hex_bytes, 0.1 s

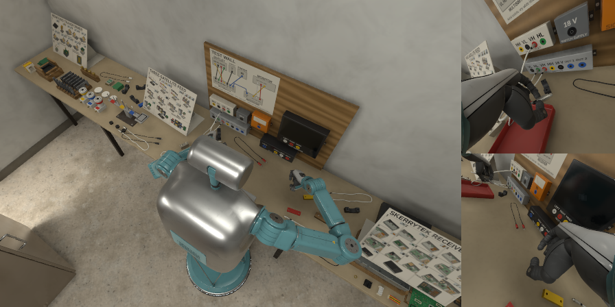R 318 1239 606, -26 96 1, 3 0 100, 11, tips 18 29 107, 17 66 108, 7 43 74. L -74 1310 914, 24 96 16, 18 11 -98, 0, tips 18 -36 106, 19 -57 108, 7 -45 63. Base. Camera 1418, 0 84 54, 100 -1 0

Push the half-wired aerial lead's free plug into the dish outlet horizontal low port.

800800800800800800E348008008008008008008008008008607057A08C18216B0FFF8007F37FA80480C7FA800800800800800800
